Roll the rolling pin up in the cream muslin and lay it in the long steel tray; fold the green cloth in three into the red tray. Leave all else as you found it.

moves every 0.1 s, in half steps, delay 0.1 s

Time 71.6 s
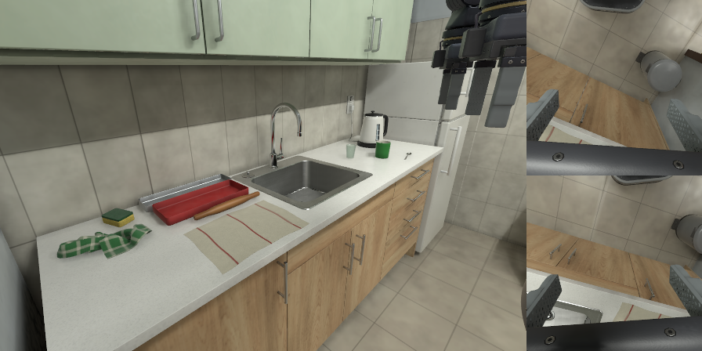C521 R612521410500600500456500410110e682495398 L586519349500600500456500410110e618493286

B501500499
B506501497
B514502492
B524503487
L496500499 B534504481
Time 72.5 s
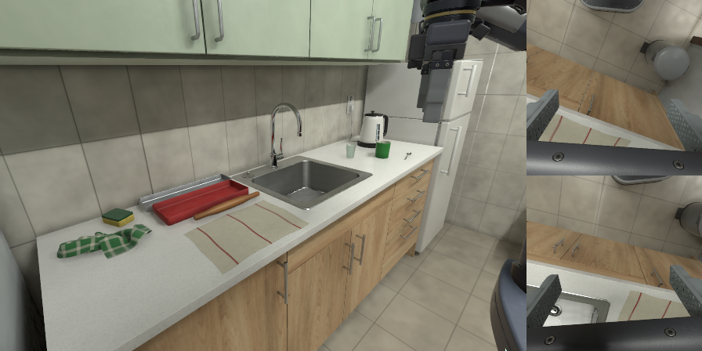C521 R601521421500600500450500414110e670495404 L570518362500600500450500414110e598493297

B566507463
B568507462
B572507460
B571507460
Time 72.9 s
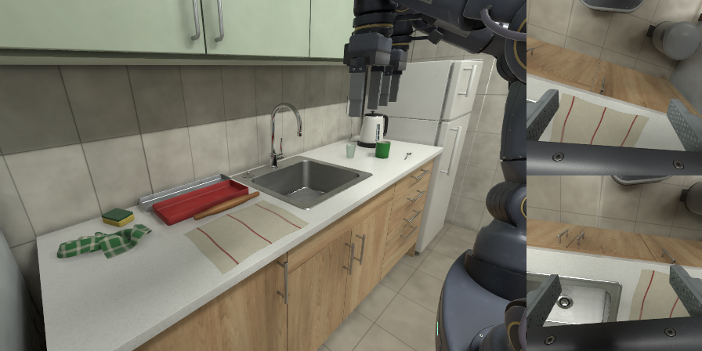C521 R587521438500600500441500420110e653495413 L550518383500600500441500419110e570493315

B571507460
B567507463
B564507465
B561507466
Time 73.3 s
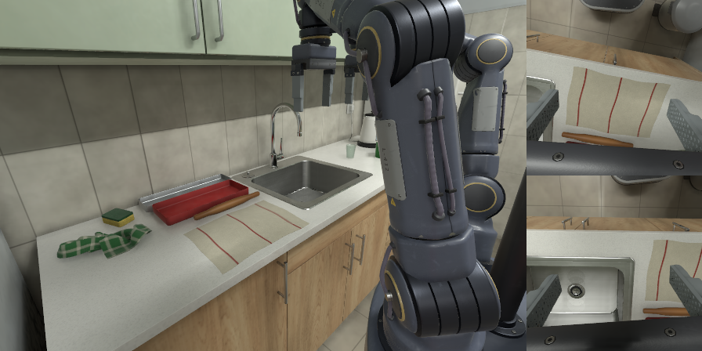C521 R573521459500600500432500427110e637495426 L530519408500600500432500427110e543493338

B554506469
B549506472
B540505478
B532504482
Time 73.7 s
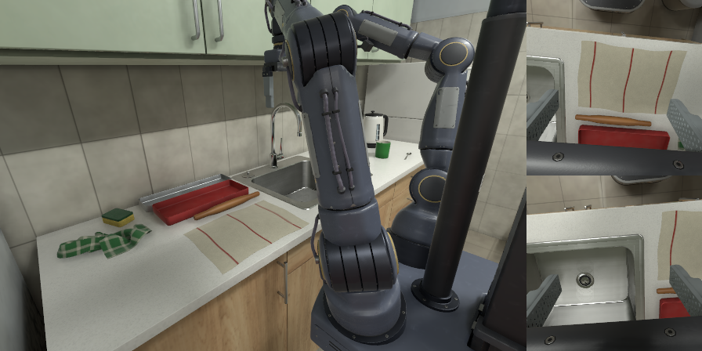C521 R565521476500600500425500434110e625495437 L516519430500600500425500433110e523493358

B523503487
B514502492
hold
hold
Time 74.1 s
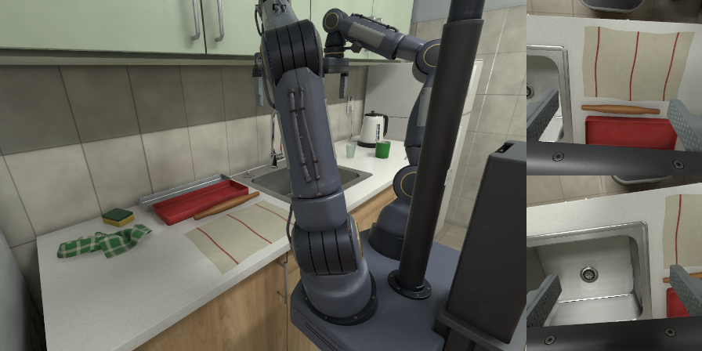C521 R561521483500600500423500437110e620495442 L511518439500600500423500437110e515493368

hold
hold
hold
R493516491500484500493 L486518508500516500493
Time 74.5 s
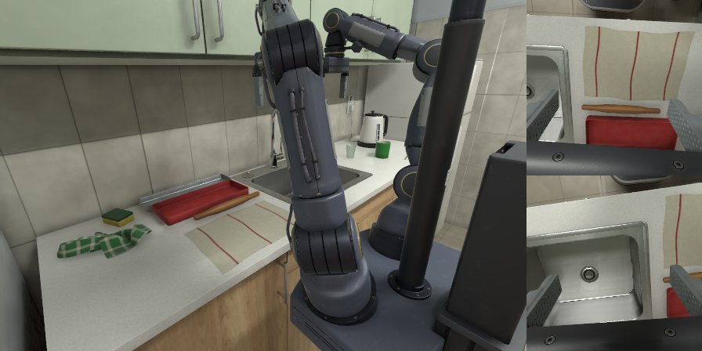C521 R562521483500600500423500437110e620495443 L512518439500600500423500437110e515493368

R490532478500468500485 L475538518500534500486
R483544471500460500500 L465554526500540500500
R481548470500460500478 L458560529500540500479
R477556468500458500500 L453570535502540500500
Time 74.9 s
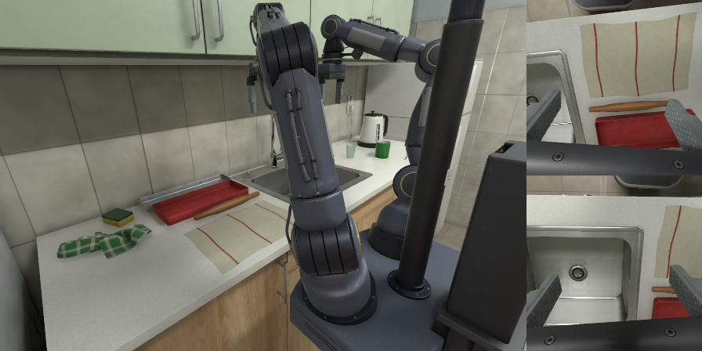C521 R559526480500600500435500424103e621495441 L507525443500600500412500452099e513493370

R476562463500458500491 L448576540502542500494
R474564461500460500500 L446576539500542500500
R476564463500462502493 L448576540500540500493
R476564463500460502500 L448578540502540500500
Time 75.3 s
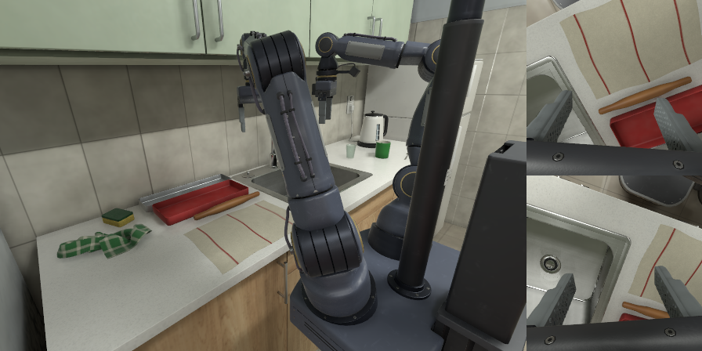C521 R554540473501600500461500408080e623495440 L496541451500600500402500481083e508496375

R476564463500460500492 L448578540502540500493
R474564463500460500500 L449576538502540500500
R476564465500462500493 L449576538502538500493
R476564463500460500500 L446578539500540502500
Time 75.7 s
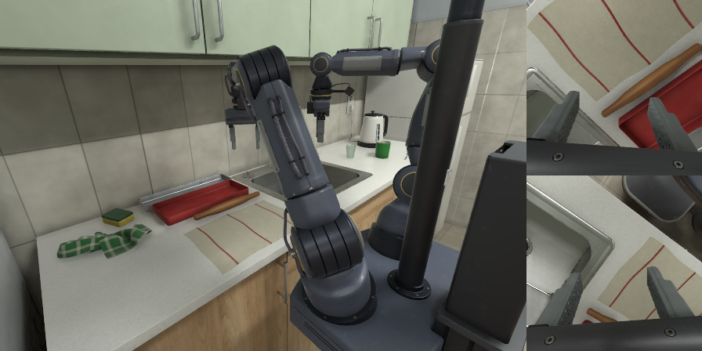C521 R548554466501600500489500401065e622495441 L485558460501600500400501510069e503501384

R476562463500460502493 L448578540500540502493
R476564463500460502500 L453580538502540500500
R476564463500460500492 L455582535502540500493
R476560463500460500500 L460582530502540500500
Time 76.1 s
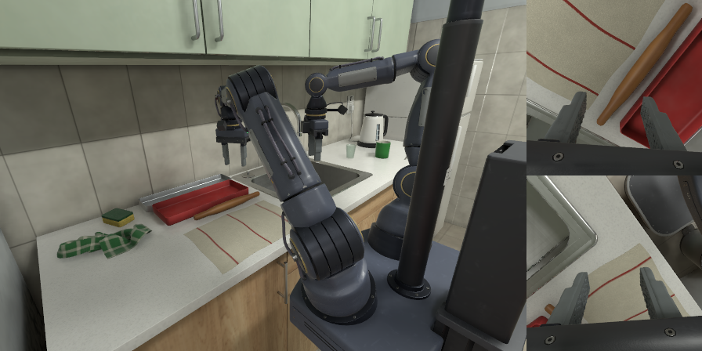C521 R543568459500600500519500402051e619495443 L474575469500600500408500538055e496509394

R477556468500462502493 L467578525502540500500
R483550471500462502500 L477572516502540500500
R484544475500460500492 L486564510500538500500
R487534480500460500500 L495554503500532500500
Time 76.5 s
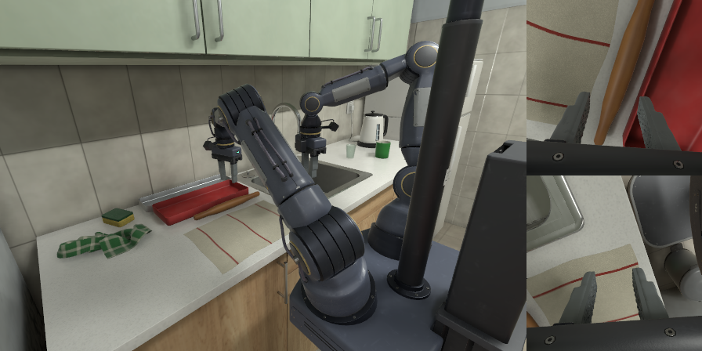C521 R538580452500600500546500411036e612495446 L467592475500600500423500563048e490518401

R491526484500464500500 L498542500502522502497
R496514489500476500500 L500522498502510502497
L502506498500504500497
hold
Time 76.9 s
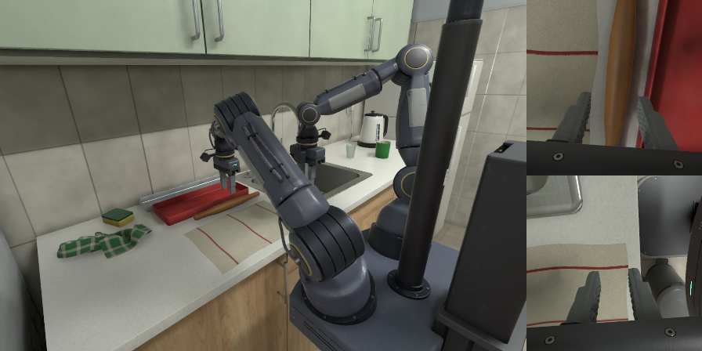C521 R536586449501600500567499425028e608496449 L466601475500600500435500576045e487521403

hold
hold
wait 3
R503498496 L503496496
hold
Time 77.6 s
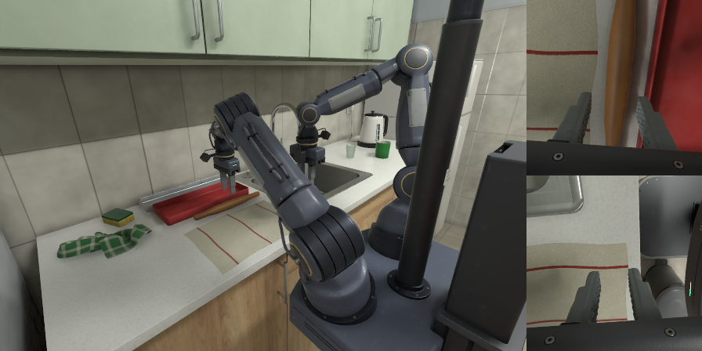C521 R536586449501600500567499426028e608496449 L466601475500600500435500576045e487521403

R503498496
hold
hold
L498526502500498500500
L497552504500496500500
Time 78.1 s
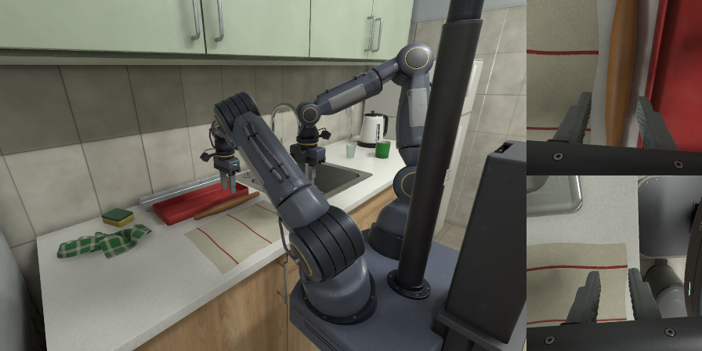C521 R536586449501600500567499426028e608496449 L466601475500600500435500576045e487521403

L498564502
L500554500
L500548498
L500540498
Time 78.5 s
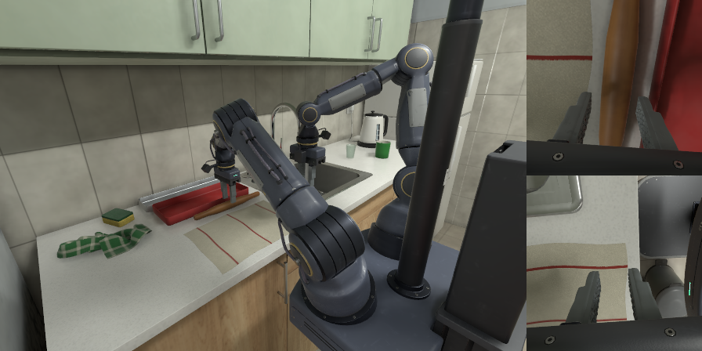C521 R536586449501600500567499426028e608496449 L466612476500600500434500575045e486526406

L500522498
hold
hold
L502498498500500500470
hold
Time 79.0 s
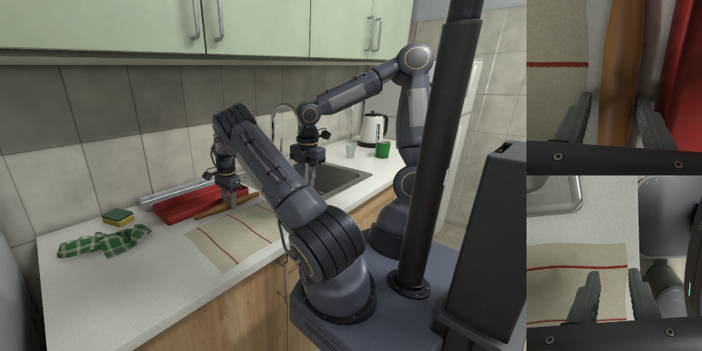C521 R536586449501600500567499426028e608496449 L466618476500600500434500575045e485528407

hold
hold
hold
hold
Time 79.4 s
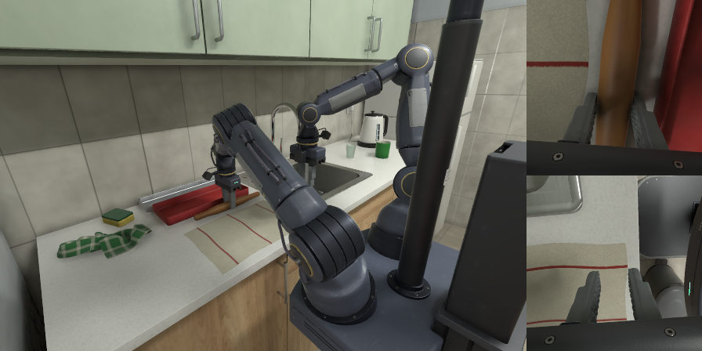C521 R536586449501600500567499426028e608496449 L466618476500600500434500575034e485528407

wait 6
L500496498
L500482498
L503462496
L508446487
L513438472
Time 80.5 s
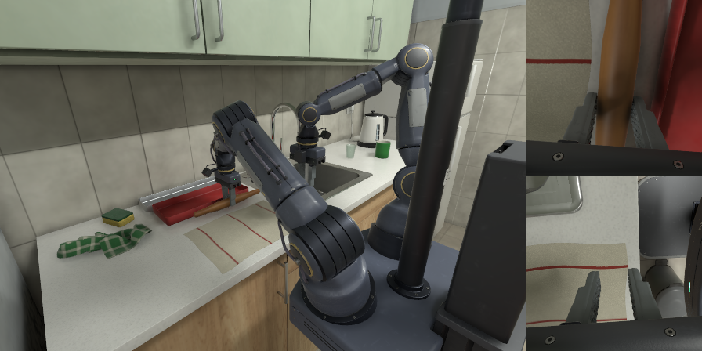C521 R536586449501600500567499426028e608496449 L466613476500600500434500575034e486526406

L524446443
L536462421
L544480408500498500500
L547492403
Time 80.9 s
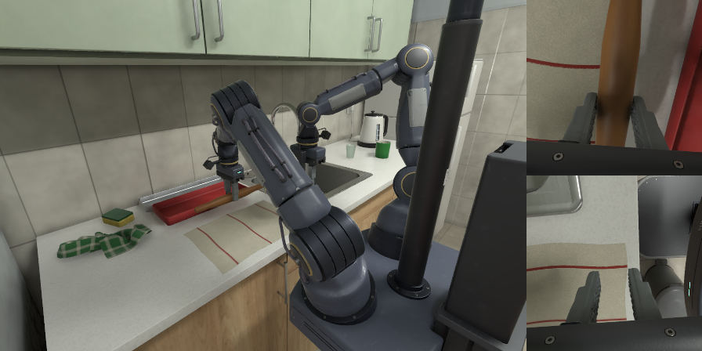C521 R536586449501600500567499426028e608496449 L471604463500600500434500575034e488515395

L546498400
L545500404
L545502406
L545504414
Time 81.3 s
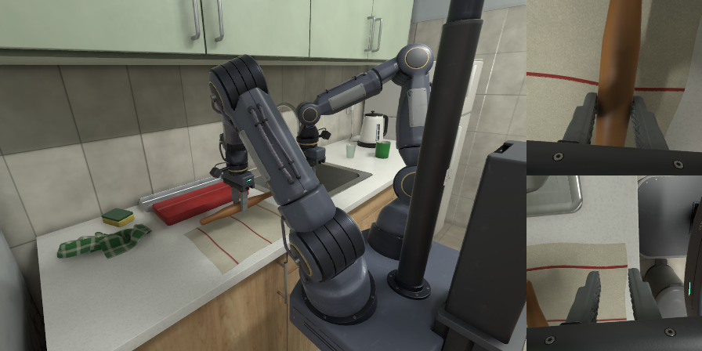C521 R536586449501600500567499426028e608496449 L481604443500600500433500574034e491504379

L547512429
L549522450500498500500
L544530481
L536530504
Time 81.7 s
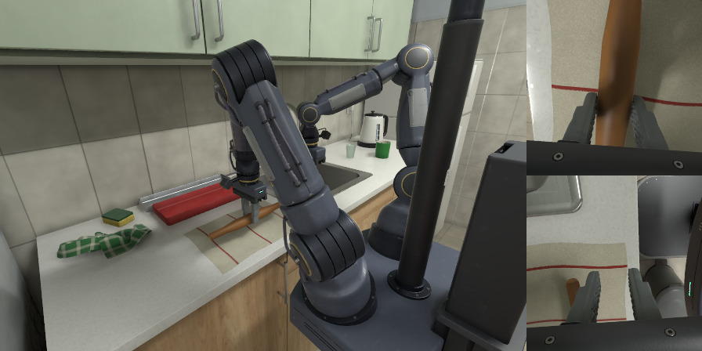C521 R536586449501600500567499426028e608496449 L490608430500600500432500574034e495499369

L521520510
hold
hold
hold
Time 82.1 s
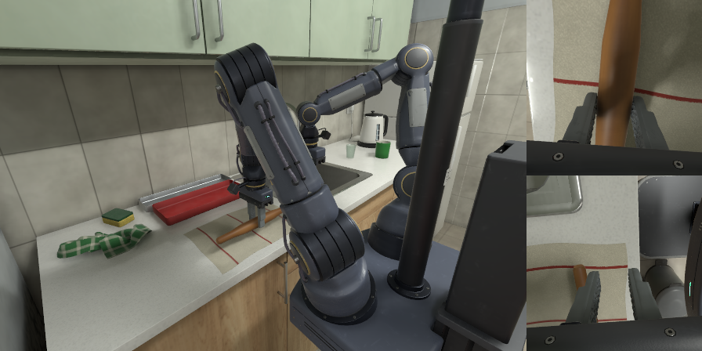C521 R536586449501600500567499426028e608496449 L494611431500600500432500574034e495500373

L500512498
L500526498
L501532496
L498524498500500500520
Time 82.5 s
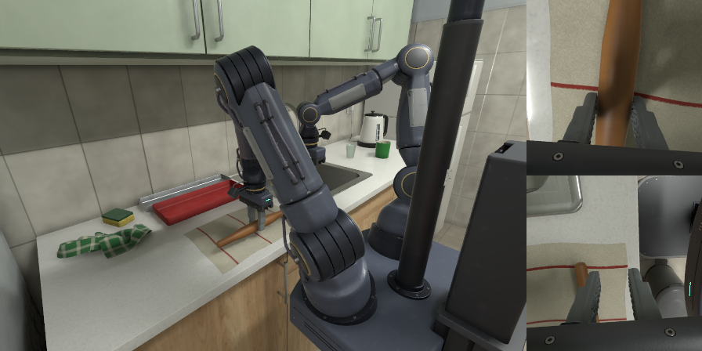C521 R536586449501600500567499426028e608496449 L494615431500600500432500574034e495501375

L500512498
L500502498
hold
hold
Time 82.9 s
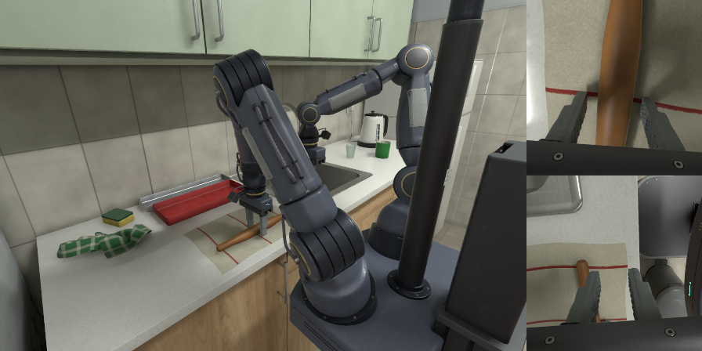C521 R536586449501600500567499426028e608496449 L494618431500600500432500574054e494502377

hold
L502496498
L502476498
R499502496 L501454496500500500497
R488516488 L494442487
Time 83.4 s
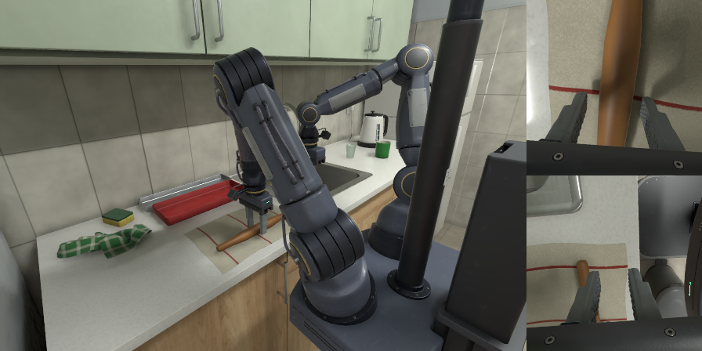C521 R536586449501600500567499426028e608496449 L494615431500600500432500574054e494501376

R475532477 L489442470
R465546470 L481462444500500500489
R457554464 L473482422500500500478
R454564462 L471498412
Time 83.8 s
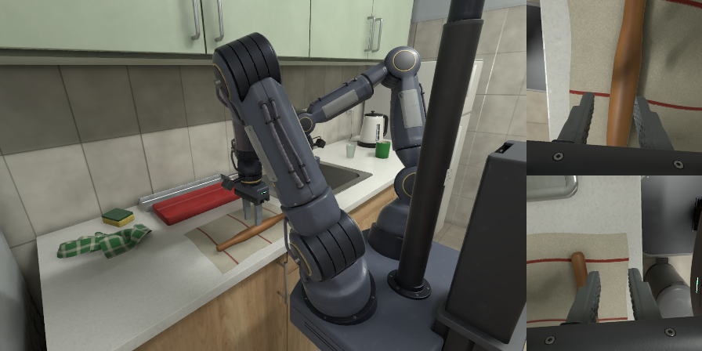C521 R530593444501600500567499426028e600498451 L490605422500600500432500574033e496498364

R454570464 L472510416
R466576472500498502500 L480534438
R479576482 L488554463
R493566493 L496556485
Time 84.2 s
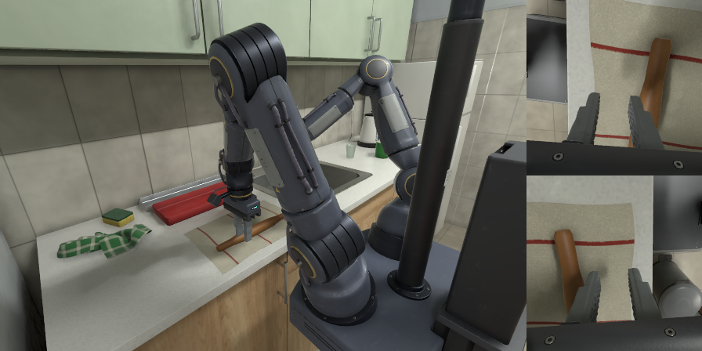C521 R521609438501600500567499426028e583503454 L485610408500600501432500574029e498496352

R499554496 L499550494
R502538498 L502536498
R502524498 L502522498
R502510500
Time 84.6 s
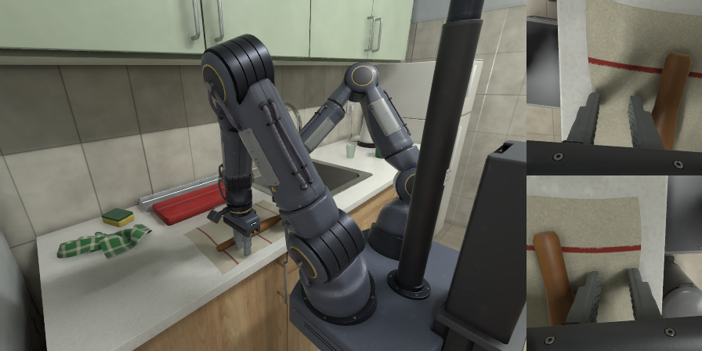C521 R520619437501600500567499426028e575507455 L484619406500600500432500574029e494498359

L502502500
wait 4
R502502498 L502502500
R502504498 L502504500
hold
hold
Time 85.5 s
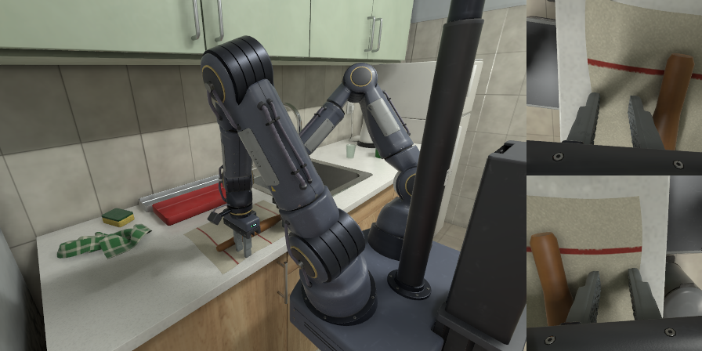C521 R520620437500600500567500426028e574507455 L484620406500600500432500574029e493499360

R502504500500500500492 L502504500500500500490
L502504500500500500490
L502504500500500500490
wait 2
L502504498500500500503
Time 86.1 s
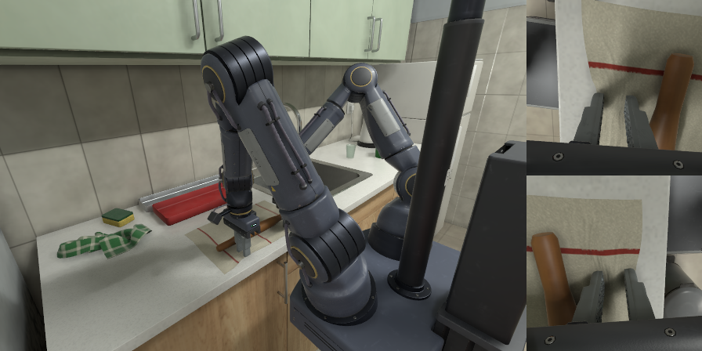C521 R520620437500600500567500426020e574507455 L484620407500600500432500574019e493499360

R502502498502500500492 L502504498500500500494
hold
hold
L502504498500500500490
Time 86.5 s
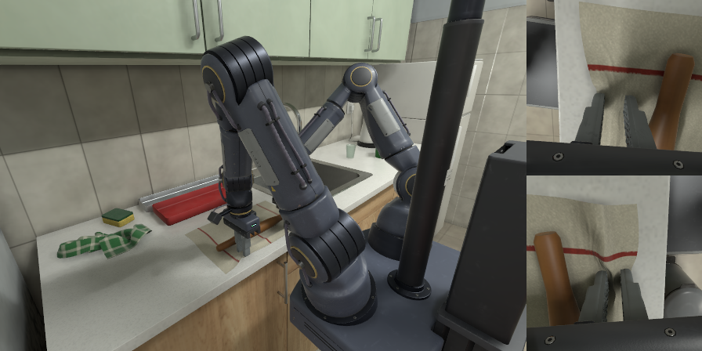C521 R520620437500600500567500426012e574507455 L484620407500600500432500574019e493499360

L502504498500500500490
hold
R502504500500500500496 L502504498500500500496
hold
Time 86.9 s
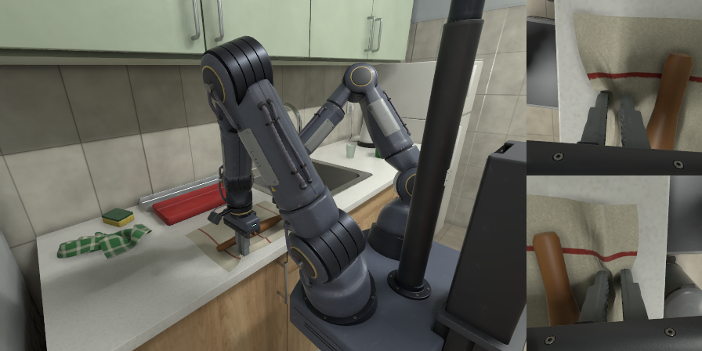C521 R520620437500600500567500426012e574507455 L484620407500600500432500574012e493499360

R502502498500500500496 L502504498500500500496
hold
hold
hold
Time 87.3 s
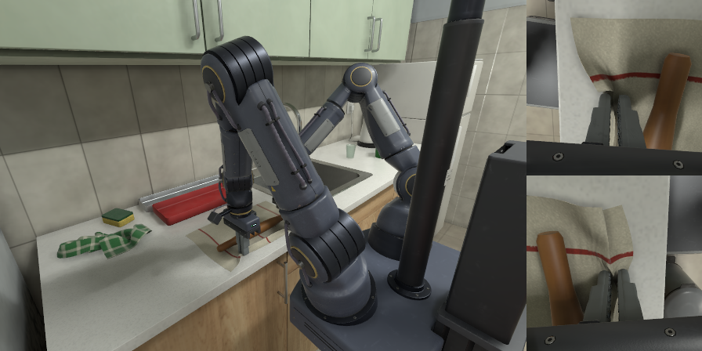C521 R520620437500600500567500426007e574507455 L484620407500600500432500574007e493499360

R502504500500498500495 L502504498500500500495
hold
R504502499500500500500
hold
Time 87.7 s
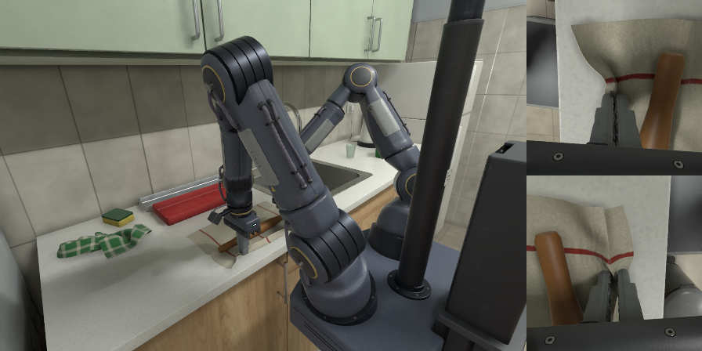C521 R520620437500600500568500427007e574507455 L484620406500600500432500574002e493499360

hold
R502504500
hold
hold
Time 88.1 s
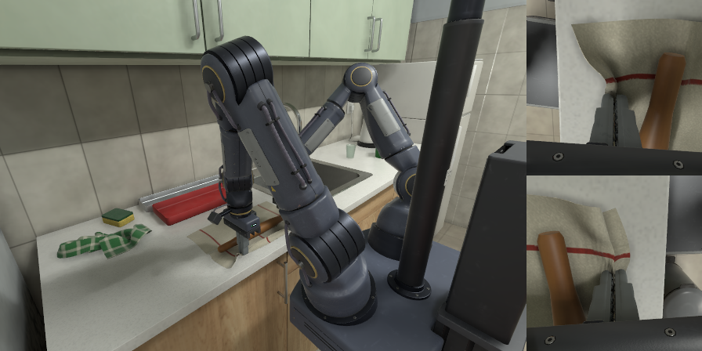C521 R521620437500600500568500426002e574507455 L484620406500600500432500574002e493499360

hold
hold
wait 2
R500486502495500495500 L500486498495500495500
R495470503488500488500 L498470498488500490500
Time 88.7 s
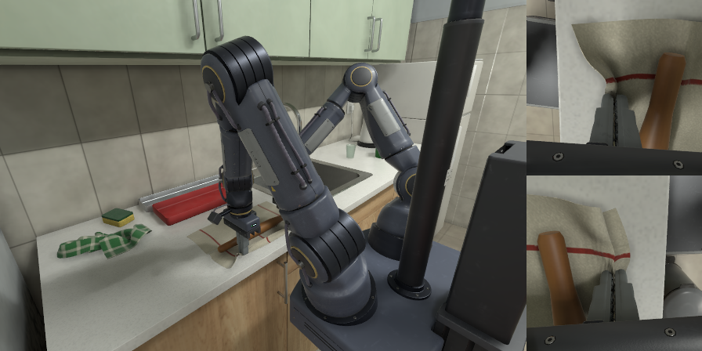C521 R521620437500600500568500426002e574507455 L484620406500600500432500574002e493499360

R490458508484500485500 L493456503484500487500
R485454516484500485500 L488452512484500485500
R475460526484500487500 L477460525484500485500
R467470539484500487500 L467472537484500485500e477518549
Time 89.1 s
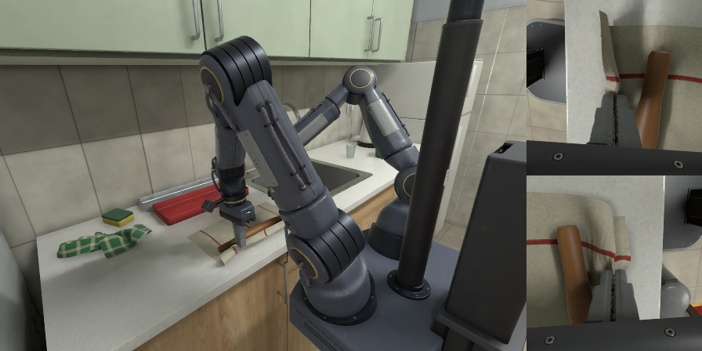C521 R518613439509599490567487427002e575509459 L483612408509599490433513573002e492499360

R462484544484500485500 L462486544484500487500
R460492546486500485500 L460494546484500487500
R458500545486500485500 L458500543484500487500
R458504545486500487500 L458504543486500485500
